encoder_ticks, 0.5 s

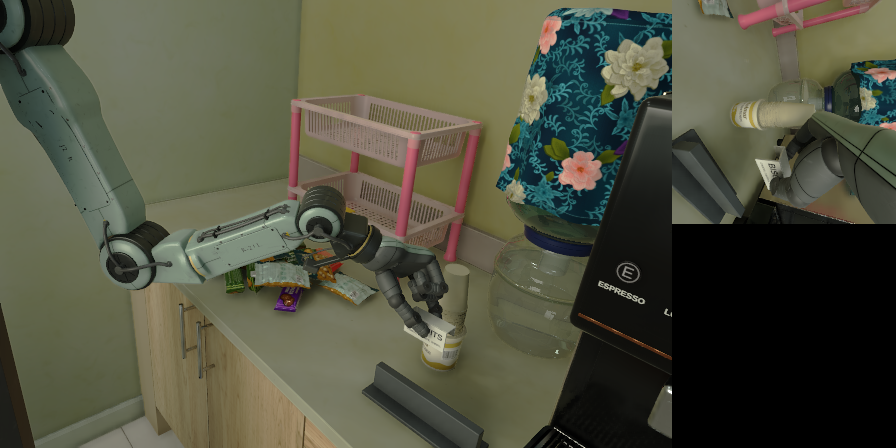R joints 66 17 101 13 -64 -72, 371 -599 170, -11 -70 -71, 99 -16 1, 13, tips 20 34 149, 21 77 150, 8 54 76, -13 52 67. Torso joints 751. Base. Camera -292 -818 632, 77 49 -40, 56 -82 8
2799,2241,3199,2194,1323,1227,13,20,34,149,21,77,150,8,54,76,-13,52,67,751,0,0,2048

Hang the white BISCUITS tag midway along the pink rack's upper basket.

2662,2222,3370,2069,1187,1371,0,21,44,146,23,66,147,8,54,76,-13,52,67,751,0,0,2048
